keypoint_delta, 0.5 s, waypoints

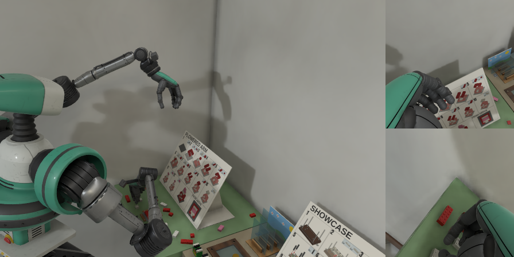R -232 836 1157, -2 100 3, -55 -4 84, 1, tips 15 35 123, 16 57 123, 6 44 73, -10 40 65, -21 39 59. L -79 379 1146, 5 94 -35, -91 -10 -40, 45, tips 15 -17 124, 21 -77 125, 4 -77 125, -13 -77 122, -28 -80 109. Base. Camera 878, 1 38 92, 100 -3 0

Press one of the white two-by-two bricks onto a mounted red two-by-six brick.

R503509494505500492495499508t500494502i499508502m500500501r500500501l500500501 L500500500496500498504501502t500500500i500500500m500500500l500500500 B500500500
